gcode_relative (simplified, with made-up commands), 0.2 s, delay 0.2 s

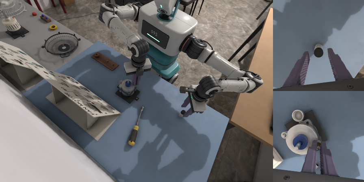R 400 111 1056, 0 0 -100, -89 46 0, 9. L 312 415 1025, 0 0 -100, -72 -69 0, 47. Base. Camera 757 398 1715, -41 -32 -85, -70 71 8

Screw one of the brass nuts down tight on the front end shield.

T1 G91 G1 X-0.2 Y0.3 Z0.0 A0.0 B0.0 C-7.1 S0.0
